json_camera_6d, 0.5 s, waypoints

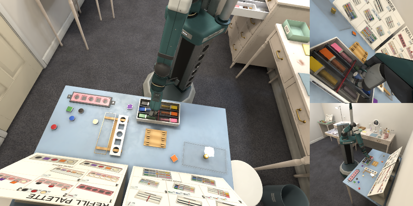R -8 35 839, -18 40 90, -18 89 -43, 16, tips 15 30 124, 21 61 126, 5 62 125. Base. Camera 1599, 9 -47 -88
{"arm": {"position": [-0.008, 0.035, 0.839], "rotation": [0.968, 0.236, 0.088, -0.177, 0.885, -0.430], "gripper": 0.016, "thumb": [0.015, 0.030, 0.124], "index": [0.021, 0.061, 0.126], "middle": [0.005, 0.062, 0.125]}, "base": [0.000, 0.000, 0.000]}

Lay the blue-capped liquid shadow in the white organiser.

{"arm": {"position": [-0.007, 0.036, 0.839], "rotation": [0.968, 0.234, 0.087, -0.175, 0.886, -0.430], "gripper": 0.027, "thumb": [0.015, 0.024, 0.125], "index": [0.021, 0.067, 0.126], "middle": [0.005, 0.069, 0.125]}, "base": [0.000, 0.000, 0.000]}
